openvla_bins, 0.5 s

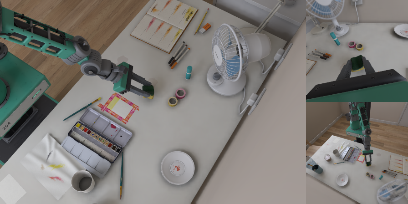R -24 -51 1192, 75 34 57, -9 90 -42, 39. Camera 1121, -1 -41 -91

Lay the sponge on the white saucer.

158 195 82 128 143 156 88
